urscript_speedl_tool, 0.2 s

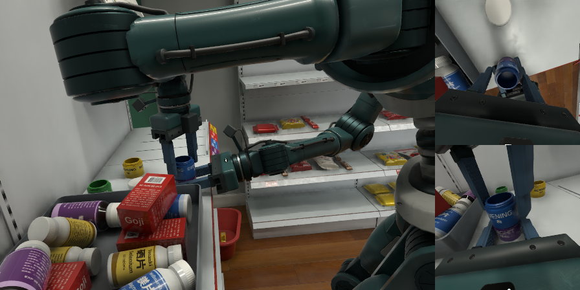R -104 304 613, -98 17 -4, -4 0 100, 48. L -99 259 614, 0 100 1, 54 -1 84, 63. Base. Camera 1202, -3 34 94, 100 8 0

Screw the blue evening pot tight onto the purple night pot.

speedl(in_tool([0.000, 0.000, 0.000, 0.00, 0.00, 0.00]), a=5) # right
rq_move(166) # right
speedl(in_tool([0.000, 0.002, -0.001, -0.01, 0.01, -1.78]), a=5) # left
rq_move(110) # left
set_base([0.000, 0.000, 0.00])
